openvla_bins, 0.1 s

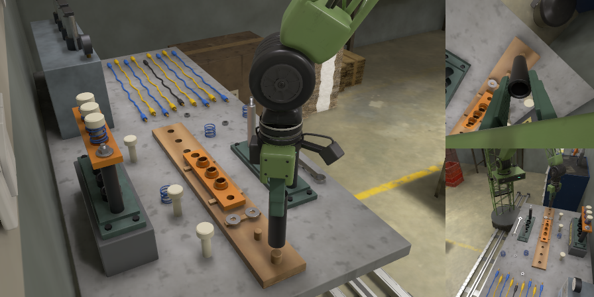R 92 98 703, 4 84 53, -20 53 -82, 30. Base. Camera 600, -4 -85 -53

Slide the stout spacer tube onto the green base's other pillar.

127 111 134 127 116 120 51 128 128 128
